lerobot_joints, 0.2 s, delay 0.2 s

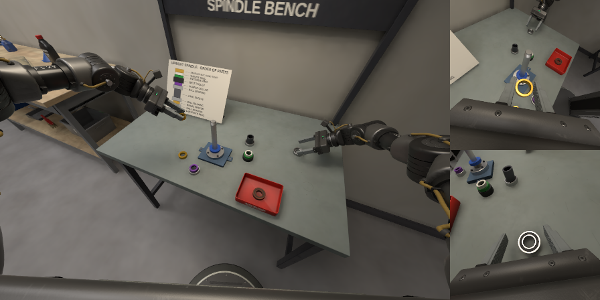R joints 78 39 -114 44 -20 53 -124, 690 -350 49, 26 72 -64, 94 -34 0, 74. L joints 107 39 -120 76 -25 47 -110, 651 200 254, 7 -76 -64, -100 -8 0, 35. Torso joints 751. Camera 129 3 626, 67 3 -74, 4 -100 0
{"right_j1.pos": 78.3, "right_j2.pos": 38.8, "right_j3.pos": -113.9, "right_j4.pos": 44.0, "right_j5.pos": -20.0, "right_j6.pos": 53.3, "right_j7.pos": -124.2, "right_grip.pos": 67, "left_j1.pos": 106.6, "left_j2.pos": 38.6, "left_j3.pos": -120.5, "left_j4.pos": 76.3, "left_j5.pos": -24.8, "left_j6.pos": 47.4, "left_j7.pos": -110.4, "left_grip.pos": 31, "t1.pos": 751.0}

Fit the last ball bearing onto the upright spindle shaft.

{"right_j1.pos": 75.2, "right_j2.pos": 36.2, "right_j3.pos": -114.2, "right_j4.pos": 37.7, "right_j5.pos": -17.9, "right_j6.pos": 56.2, "right_j7.pos": -124.4, "right_grip.pos": 67, "left_j1.pos": 106.6, "left_j2.pos": 38.6, "left_j3.pos": -120.5, "left_j4.pos": 76.3, "left_j5.pos": -24.8, "left_j6.pos": 47.4, "left_j7.pos": -110.4, "left_grip.pos": 22, "t1.pos": 751.0}
